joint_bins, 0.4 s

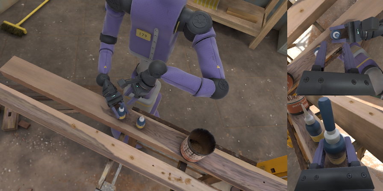R joints 0 15 -24 93 -92 34 -81, 342 16 941, 53 82 -21, 84 -54 0, 35. L joints 68 44 -71 130 -120 76 34, 328 34 1075, 34 -37 -86, -74 -67 0, 30. Torso joints 479. Camera 693 169 1760, -50 -11 -86, -41 91 12

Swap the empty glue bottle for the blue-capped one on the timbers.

132 127 127 128 124 126 133 97 128 128 128 128 128 128 128 114 128
